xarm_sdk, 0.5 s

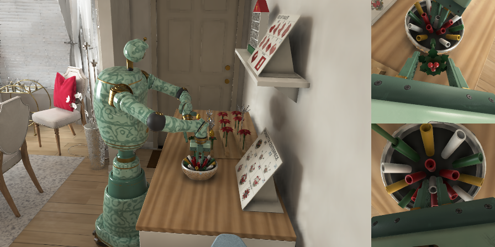R 499 -250 904, 0 1 -100, 100 -1 0, 15. L 443 -110 971, 26 -65 -72, -93 -37 0, 53. Base. Camera 546 -1755 1691, -8 93 -35, 100 9 2
right.set_servo_cartesian([499.4, -249.6, 904.1, 180.0, -0.4, 89.5])
right.set_gripper_position(114)
left.set_servo_cartesian([442.6, -109.7, 971.3, -179.9, -44.2, -68.5])
left.set_gripper_position(413)
base.move(0.0, 0.0, 0.0)

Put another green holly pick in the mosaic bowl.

right.set_servo_cartesian([499.5, -250.3, 903.9, 180.0, -0.3, 89.4])
right.set_gripper_position(0)
left.set_servo_cartesian([445.8, -118.4, 961.8, -179.9, -44.2, -68.5])
left.set_gripper_position(402)
base.move(0.1, 0.0, 0.0)
